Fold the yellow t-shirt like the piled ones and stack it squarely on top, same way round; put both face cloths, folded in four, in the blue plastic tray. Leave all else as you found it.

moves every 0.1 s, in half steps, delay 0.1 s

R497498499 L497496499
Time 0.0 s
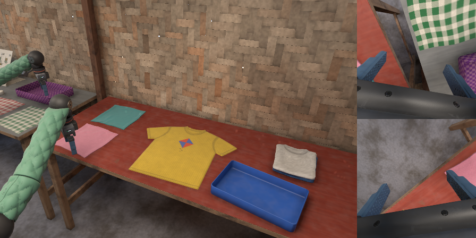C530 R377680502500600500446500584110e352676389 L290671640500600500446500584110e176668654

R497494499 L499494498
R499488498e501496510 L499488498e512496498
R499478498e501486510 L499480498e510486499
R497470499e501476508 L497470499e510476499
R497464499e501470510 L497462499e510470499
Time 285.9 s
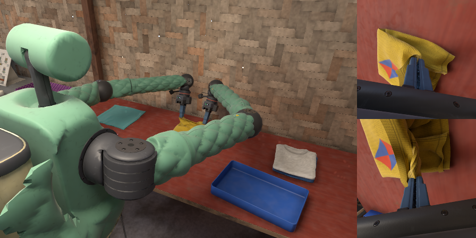C530 R539697582472591470546540579003e565631471 L506697601486591461549540577003e399637565

R508522512 L507518514
R508520512 L505520513
R506520513501500497500 L505520513
R506520513 L506522511502500499500
R506522511504500499500 L506522511
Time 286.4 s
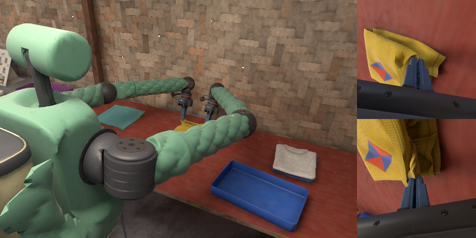C530 R541703586472591470546540579003e560634475 L508703606487591461549540577003e405638562

R506524511504500499500 L506524511504500499500
R506522511 L505522509
R503518508 L502518506
R501510504501500497500 L499512504
R500504500 L498502501502500499500
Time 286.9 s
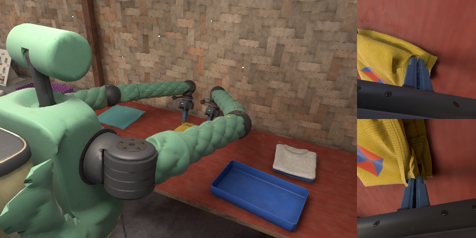C530 R543710589473592472546538580003e557636478 L510710609487592463550538578003e410641560

hold
L497496499
R497496499
hold
R498496501500500500517 L497496497500500500518
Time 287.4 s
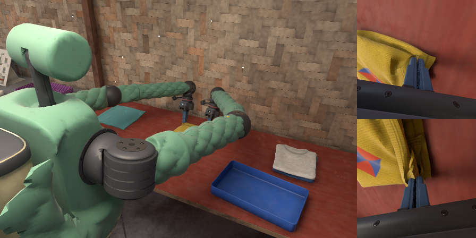C530 R544711589473592472547538580003e557637478 L510710609487592464550538578003e411641560

R499494504504502499500 L501496502503500497500
R503492509509502495500 L505494507509500495500
R506492513511500494500 L506492511510500492500
R507494514511500494500 L508492512510500492500
R506494513511502494500 L507494514511500494500
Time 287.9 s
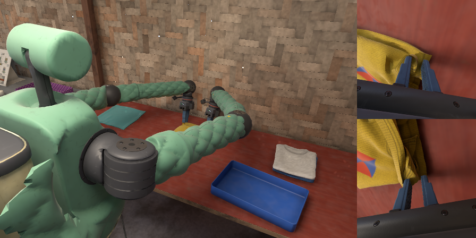C530 R545710592475594477548533581020e557636478 L511710611490594468551533580021e409640560

R508494512510502492500 L506494513509500495500
R508492512509500495500 L505492513509498495500
R506492513507500495500 L504494511509498495500e532496489
R503492508505500496500 L502494506
hold
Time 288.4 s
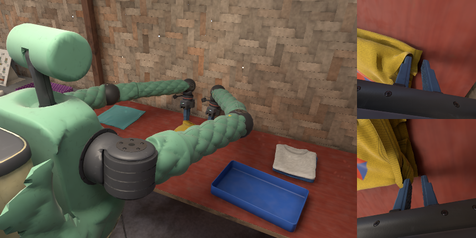C530 R547709595480597484550524583020e558634477 L514709615495597475551524582021e408639561

hold
hold
hold
hold
R498486501504500499538 L498486501503500497538
R501474502505500496500 L501474502507500495500
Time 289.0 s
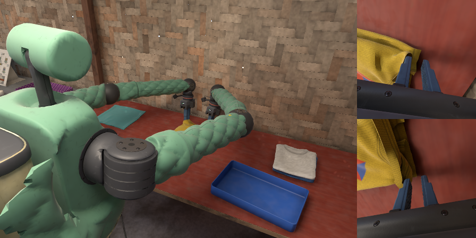C530 R547709596481597485550522584020e558634477 L514709615495597476552523583021e408638561

R501460502509500495500 L501460504509500495500
R498454501511500494500 L500454500510500492500
R499454496511500494500 L495452498510500492500
R495456491511500494500 L493456492510498492500
R488458485511502494500 L490458484511498494500e484488508
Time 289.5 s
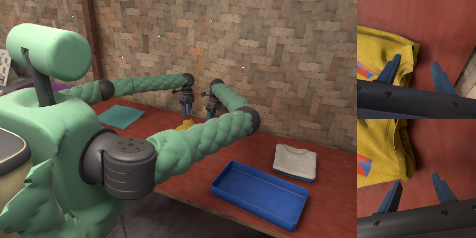C530 R548699596486599494551513585058e563629473 L514699616501599485553513584059e401635565

R486458477510502492500 L484460478511500494500e476488510
R479462471511500494500 L482460472508500493500e469492509
R478464467509500495500 L478462467508500493500
R481472470507500495500 L481472469507500495500
R484480478505500496500 L484482478505500496500
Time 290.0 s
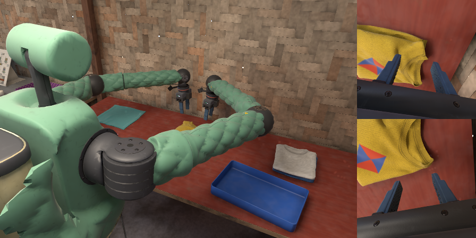C530 R544690590491600503552502585058e572624464 L510690609507600494552502585059e388630569

R494490487e496500506 L492490488
R496496495
L499498496
hold
hold
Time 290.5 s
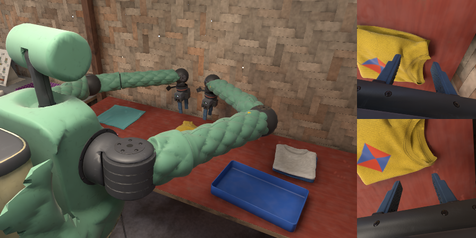C530 R542688588493600504552500585058e575622461 L509688607508600495552500585059e383630570

hold
R497494497 L497494499
hold
R499494498
R499496498
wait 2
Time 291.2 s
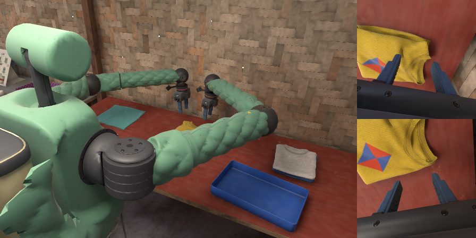C530 R542688587492600504552500585058e575622461 L509688607508600495552500585059e383630570

R494508496500500500503 L497506492500500500503
R491520493500500500503 L496518489500498500500
R490532491500498500503 L495532487
R488540489502498499495 L495540485500498500495
R487546487 L494546483
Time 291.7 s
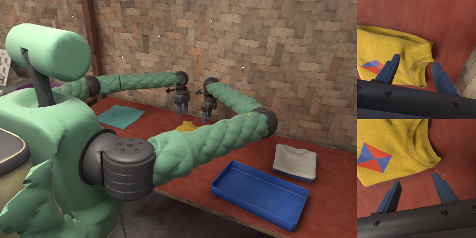C530 R541693586492600504551500586061e575624460 L508693605508600495552500586062e383632570

R490544489 L495544485
R492544490 L494546487500498500505e516526492
R493544492500498500500 L495544491
R495544493 L494546494
R495544493 L495544493
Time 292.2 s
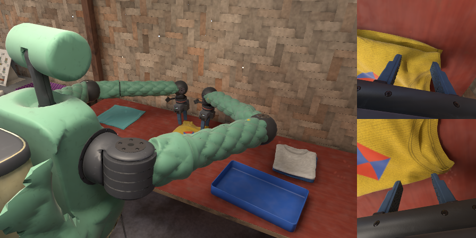C530 R539706584492600505551500586056e575630459 L508706602508600495550500586057e382638569

R496536495 L496536495
R497522497 L499522496
R497510497 L497510497
hold
hold
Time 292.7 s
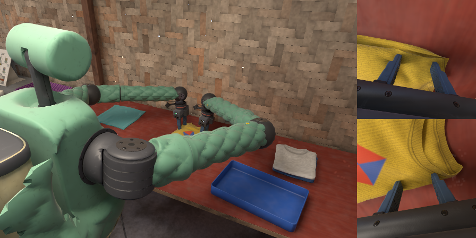C530 R539714583492600505551500586056e574634459 L507714602508600495550500586057e382643568

hold
R500498500
hold
L499498498
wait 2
L498498501
hold
